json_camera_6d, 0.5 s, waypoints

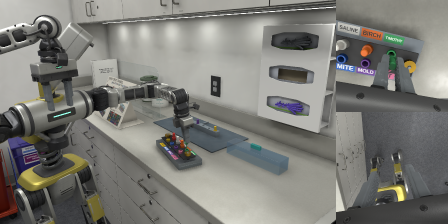R -306 -23 770, 4 95 31, -63 26 -73, 47. L 85 125 1234, 18 92 36, 38 27 -88, 11. Base. Camera 610, -4 -95 -31
{"right": {"position": [-0.306, -0.023, 0.770], "rotation": [0.774, 0.167, -0.610, -0.632, 0.261, -0.730], "gripper": 0.047}, "left": {"position": [0.085, 0.125, 1.234], "rotation": [0.906, -0.292, 0.305, 0.384, 0.269, -0.883], "gripper": 0.011}, "base": [0.000, 0.000, 0.000]}

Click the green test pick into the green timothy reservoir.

{"right": {"position": [-0.306, -0.023, 0.770], "rotation": [0.774, 0.167, -0.610, -0.632, 0.261, -0.730], "gripper": 0.047}, "left": {"position": [0.087, 0.156, 1.245], "rotation": [0.906, -0.293, 0.305, 0.384, 0.268, -0.884], "gripper": 0.000}, "base": [0.000, 0.000, 0.000]}
